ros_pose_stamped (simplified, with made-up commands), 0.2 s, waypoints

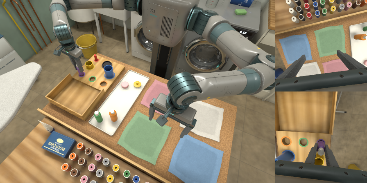R 554 -328 881, 0 0 -100, 0 -100 0, 29. L 658 306 1004, 0 0 -100, 0 -100 0, 128. Base. Camera 921 319 1585, -49 -29 -82, -53 85 2
right_pose: {position: {x: 0.5538, y: -0.3280, z: 0.8806}, orientation: {x: -1.000, y: 0.001, z: 0.000, w: 0.001}}
right_gripper: {position: 0.0288}
left_pose: {position: {x: 0.6577, y: 0.3061, z: 1.0039}, orientation: {x: -1.000, y: 0.000, z: 0.001, w: 0.000}}
left_gripper: {position: 0.1280}
base: {forward: 0.0000, left: 0.0000, turn_left: 0.000}

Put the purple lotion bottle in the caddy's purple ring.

right_pose: {position: {x: 0.5537, y: -0.3264, z: 0.8807}, orientation: {x: -1.000, y: 0.001, z: 0.000, w: 0.001}}
right_gripper: {position: 0.0250}
left_pose: {position: {x: 0.6575, y: 0.3059, z: 1.0041}, orientation: {x: -1.000, y: 0.000, z: 0.000, w: 0.000}}
